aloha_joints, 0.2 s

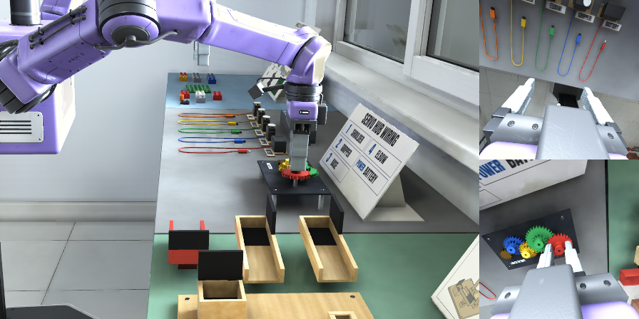R joints 129 37 38 77 -27 -90 58, 586 -306 89, 0 0 -100, -16 -99 0, 25. L joints 170 20 20 105 2 -87 50, 450 206 217, 0 0 -100, 0 -100 0, 94. Torso joints 555. Base. Camera 283 -1364 419, 17 94 -29, 99 -16 4
[2.960, 0.341, 0.355, 1.829, 0.043, -1.517, 0.877, 1.00, 2.254, 0.640, 0.671, 1.353, -0.470, -1.573, 1.008, 0.27, 0.555, 0.000, 0.000, 0.000]

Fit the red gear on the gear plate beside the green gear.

[2.960, 0.342, 0.355, 1.830, 0.043, -1.516, 0.877, 1.00, 2.263, 0.638, 0.671, 1.348, -0.459, -1.587, 1.011, 0.27, 0.555, 0.000, 0.000, 0.000]
